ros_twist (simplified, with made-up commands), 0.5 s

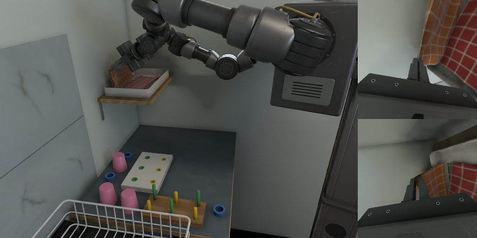R 848 -77 1269, 86 13 -49, -47 -15 -87, 9. L 774 129 1269, 86 14 -49, -47 -16 -87, 3. Base. Camera -3 888 1531, 48 -76 -44, -86 -52 -3

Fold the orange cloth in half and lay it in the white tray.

right_twist: {linear: {x: -0.059, y: -0.021, z: -0.026}, angular: {x: -0.05, y: 0.16, z: 0.00}}
right_gripper: {position: 0.005}
left_twist: {linear: {x: -0.048, y: -0.016, z: -0.028}, angular: {x: -0.06, y: 0.17, z: 0.00}}
left_gripper: {position: 0.000}
cmd_vel: {linear: {x: 0.000, y: 0.000}, angular: {z: 0.000}}
